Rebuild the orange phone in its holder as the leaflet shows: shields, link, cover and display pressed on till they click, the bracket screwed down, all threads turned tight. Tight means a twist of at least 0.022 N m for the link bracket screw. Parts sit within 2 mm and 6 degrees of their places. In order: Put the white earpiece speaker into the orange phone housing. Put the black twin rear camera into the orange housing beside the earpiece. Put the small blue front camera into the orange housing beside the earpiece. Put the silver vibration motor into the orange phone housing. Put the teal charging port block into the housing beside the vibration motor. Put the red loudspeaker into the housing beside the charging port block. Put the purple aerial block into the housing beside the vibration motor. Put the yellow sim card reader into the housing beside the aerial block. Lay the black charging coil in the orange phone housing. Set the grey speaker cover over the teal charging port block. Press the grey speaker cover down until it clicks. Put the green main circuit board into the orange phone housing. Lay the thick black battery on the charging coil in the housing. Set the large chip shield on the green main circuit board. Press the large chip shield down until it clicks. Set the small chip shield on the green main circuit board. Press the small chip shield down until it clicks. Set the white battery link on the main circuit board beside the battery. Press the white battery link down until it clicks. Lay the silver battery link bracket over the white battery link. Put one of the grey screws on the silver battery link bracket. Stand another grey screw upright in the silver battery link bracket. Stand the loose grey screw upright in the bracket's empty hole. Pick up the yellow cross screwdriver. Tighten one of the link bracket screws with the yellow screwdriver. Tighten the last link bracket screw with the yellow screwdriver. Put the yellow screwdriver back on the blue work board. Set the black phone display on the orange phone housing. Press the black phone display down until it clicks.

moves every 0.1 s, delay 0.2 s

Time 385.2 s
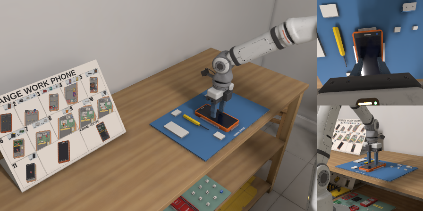C535 R561681497500600500572500570044e628574454

R511461490
R508468492
R507474493
R505482494
R503488496
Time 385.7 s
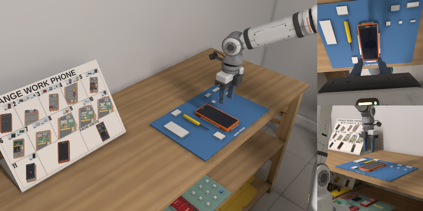C535 R566661492500600500572500570044e639568446

R502494499
hold
R500500500
hold
hold
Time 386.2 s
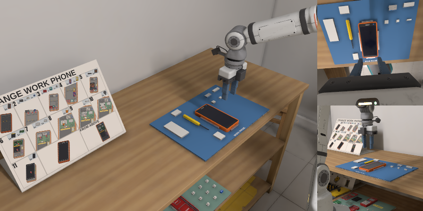C535 R567658491500600500572500570044e641567445

hold
hold
hold
hold
hold
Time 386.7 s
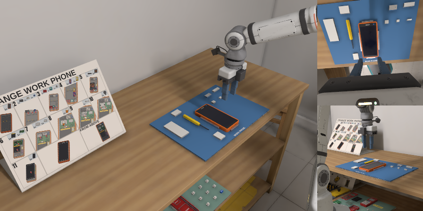C535 R567658491500600500572500570044e641567445

hold
hold
hold
hold
hold
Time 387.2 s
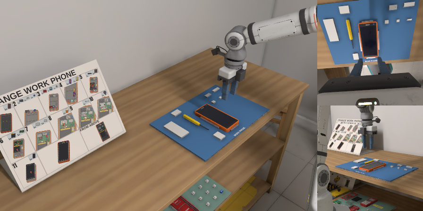C535 R567658491500600500572500570044e641567445

done
